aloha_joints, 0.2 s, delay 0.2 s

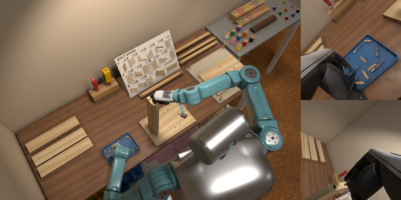R joints 101 17 -87 113 -132 56 -127, 433 114 1223, 34 22 -92, 49 79 37, 0, tips 21 44 80, 17 48 124, 6 44 74. L joints -8 50 -10 119 27 -74 47, 351 357 888, -19 -5 -98, -94 -27 20, 49, tips 15 -3 125, 15 -91 125, 6 -44 74. Torso joints 411. Base. Camera -207 349 2397, 48 -16 -86, -34 -94 -2
[-0.133, 0.878, -0.181, 2.085, 0.467, -1.285, 0.816, 0.51, 0.015, -0.003, 0.125, 0.015, -0.091, 0.125, 0.006, -0.044, 0.074, 1.769, 0.290, -1.526, 1.979, -2.296, 0.970, -2.215, 0.00, 0.021, 0.044, 0.080, 0.017, 0.048, 0.124, 0.006, 0.044, 0.074, 0.411, 0.000, 0.000, 0.000]

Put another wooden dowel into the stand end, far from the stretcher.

[-0.120, 0.921, -0.206, 2.035, 0.563, -1.148, 0.653, 0.33, 0.016, -0.016, 0.107, 0.016, -0.077, 0.107, 0.006, -0.044, 0.074, 1.769, 0.290, -1.526, 1.979, -2.296, 0.970, -2.215, 0.00, 0.021, 0.045, 0.081, 0.017, 0.048, 0.124, 0.006, 0.043, 0.075, 0.411, 0.000, 0.000, 0.000]
